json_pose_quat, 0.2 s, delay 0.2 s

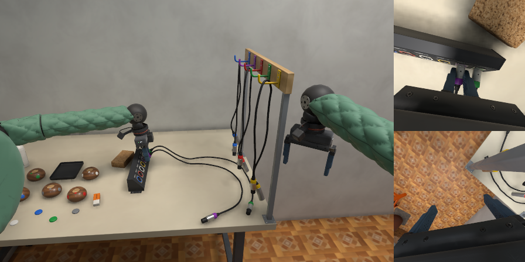R 850 -198 203, 0 0 -100, 0 100 0, 110. L 795 441 47, 8 -11 -99, 78 62 -1, 17. Camera 103 -313 644, 74 52 -43, 57 -82 -1
{"right": {"position": [0.850, -0.198, 0.203], "rotation": [0.001, -0.001, -1.000, 0.002], "gripper": 0.110}, "left": {"position": [0.795, 0.441, 0.047], "rotation": [0.058, 0.434, 0.898, -0.032], "gripper": 0.017}}

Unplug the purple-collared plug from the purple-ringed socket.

{"right": {"position": [0.850, -0.200, 0.202], "rotation": [0.001, -0.001, -1.000, 0.001]}, "left": {"position": [0.804, 0.411, 0.072], "rotation": [0.057, 0.428, 0.902, -0.028], "gripper": 0.000}}
